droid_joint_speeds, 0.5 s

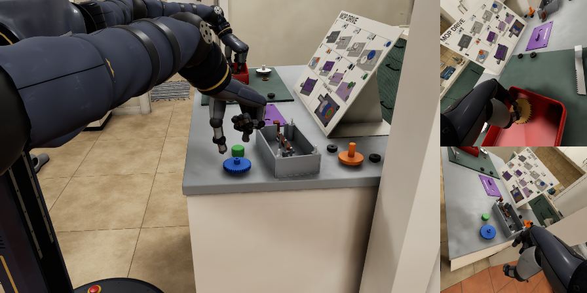R joints 100 54 -95 127 77 -56 32, 452 -106 1006, 0 0 -100, 69 72 0, 27, tips 15 17 124, 15 75 125, 6 43 74, -10 41 66, -21 39 59. L joints 98 88 -107 59 131 -68 -73, 440 649 935, 0 0 -100, -82 57 0, 2, tips 15 -34 124, 16 -56 126, 7 -45 63, -10 -42 56, -22 -42 51. Torso joints 673. Base. Camera 470 -685 1286, -7 89 -45, 100 6 -4

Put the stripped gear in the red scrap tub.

[0.00, 0.00, 0.00, 0.00, 0.00, 0.00, 0.00, 0.72, 0.000, 0.000, 0.000, 0.000, 0.000, 0.000, 0.000, 0.000, 0.000, 0.000, 0.000, 0.000, 0.000, 0.000, 0.000, -0.02, -0.01, -0.01, -0.02, 0.02, 0.01, -0.02, 1.00, -0.001, 0.012, 0.004, -0.002, -0.014, 0.006, 0.000, 0.000, 0.000, 0.000, 0.000, 0.000, 0.000, 0.000, 0.000, 0.000, 0.000, 0.000, 0.000]
